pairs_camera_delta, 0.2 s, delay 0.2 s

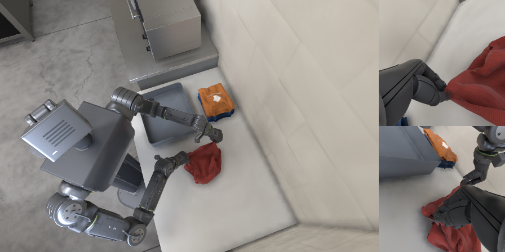R -39 182 1158, 10 36 93, 72 -67 18, 0, tips 13 36 105, 19 41 105, 5 42 105, -10 38 103, -23 40 92. L 150 89 1190, 6 40 92, -97 -20 15, 0, tips 11 -30 105, 16 -42 105, 3 -41 105, -11 -38 103, -23 -40 92. Base. Camera 1208, -5 -40 -92

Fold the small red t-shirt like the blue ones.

R: position x=+0 y=+3 z=-14 rotation rx=-0.2 ry=-0.2 rz=-0.1 thumb thumb_x=+2 thumb_y=+25 thumb_z=-12 index index_x=-3 index_y=-14 index_z=-7 middle middle_x=-1 middle_y=-7 middle_z=-3 little little_x=+0 little_y=+0 little_z=+0 | L: position x=+4 y=+6 z=-16 rotation rx=-0.4 ry=+0.7 rz=+0.8 thumb thumb_x=+4 thumb_y=-25 thumb_z=-11 index index_x=-1 index_y=+13 index_z=-6 middle middle_x=+1 middle_y=+5 middle_z=-3 ring ring_x=+0 ring_y=+0 ring_z=+0 little little_x=+0 little_y=+0 little_z=+0 | base forward=+0 left=+0 turn_left=+0.0
